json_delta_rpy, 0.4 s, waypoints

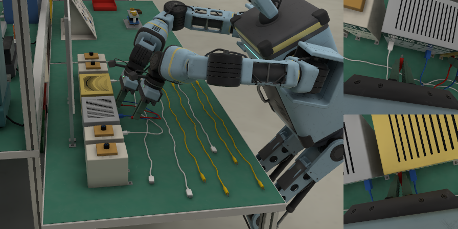R 645 -109 49, 41 0 -91, -1 -100 0, 9. L 598 71 86, 43 1 -90, 1 -100 -1, 9. Base. Camera 815 1594 868, -20 -87 -45, -98 20 5

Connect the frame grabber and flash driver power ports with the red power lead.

{"right": {"position": {"x": -2.0, "y": 0.4, "z": 0.0}, "rotation": {"roll": -0.2, "pitch": 0.3, "yaw": 0.1}, "grip": 0.22}, "left": {"position": {"x": 1.3, "y": 0.9, "z": -1.5}, "rotation": {"roll": 0.0, "pitch": 0.1, "yaw": 0.5}, "grip": 0.00}}
